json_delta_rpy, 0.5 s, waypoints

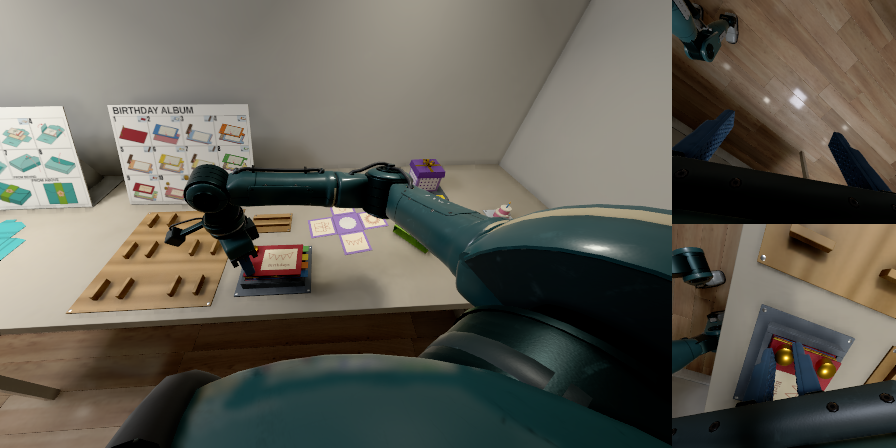R 456 -36 55, 0 0 -100, 100 7 0, 21. L 164 571 236, 0 0 -100, 0 100 0, 110. Base. Head -33 44. Camera 98 -44 471, 61 -39 -70, -54 -84 0

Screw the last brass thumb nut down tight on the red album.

{"right": {"position": {"x": -0.4, "y": -0.9, "z": 0.0}, "rotation": {"roll": 0.3, "pitch": 0.4, "yaw": -0.2}, "grip": 0.31}, "left": {"position": {"x": -0.1, "y": -0.1, "z": 0.1}}}
